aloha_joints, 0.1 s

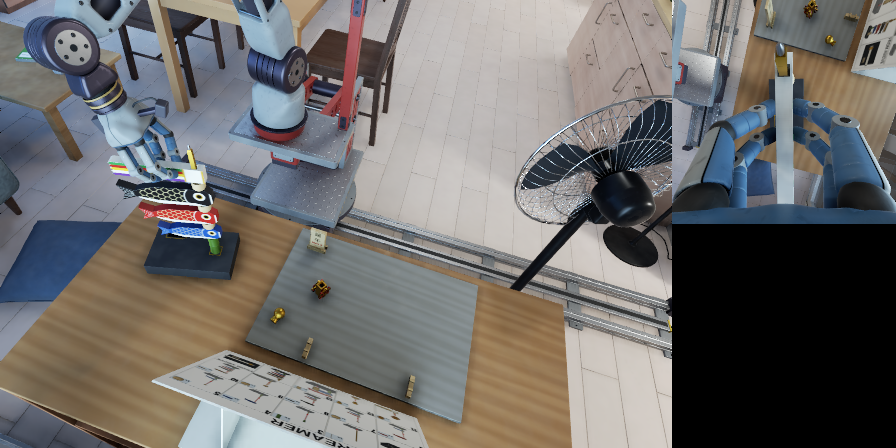R joints 12 18 97 18 76 -34, 795 -29 301, -11 34 -93, 96 27 -1, 12, tips 19 -13 146, 18 15 146, -18 14 145, -18 -14 145. Torso joints 331. Base. Camera 1245 404 854, -62 -12 -78, -30 95 9
[0.217, 0.318, 1.698, 0.322, 1.326, -0.595, 0.09, 0.019, -0.013, 0.146, 0.018, 0.015, 0.146, -0.018, 0.014, 0.145, -0.018, -0.014, 0.145, 0.331, 0.000, 0.000, 0.000]

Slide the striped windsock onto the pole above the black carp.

[0.217, 0.319, 1.702, 0.320, 1.319, -0.596, 0.00, 0.019, 0.006, 0.137, 0.018, -0.011, 0.133, -0.018, -0.010, 0.133, -0.018, 0.010, 0.133, 0.331, 0.000, 0.000, 0.000]
